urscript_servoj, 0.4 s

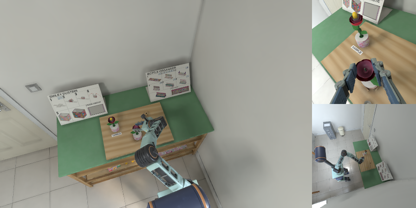R joints -48 46 -59 113 100 65 61, 588 178 212, 40 56 -73, 81 -59 0, 39. Torso joints 442. Camera -36 221 1522, 51 -16 -85, -30 -95 0
servoj([-0.8377, 0.7977, -1.0270, 1.9776, 1.7495, 1.1322, 1.0575])
rq_move(182)
set_torso([0.442])

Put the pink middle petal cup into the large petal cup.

servoj([-0.8382, 0.7964, -1.0273, 1.9785, 1.7489, 1.1317, 1.0575])
rq_move(160)
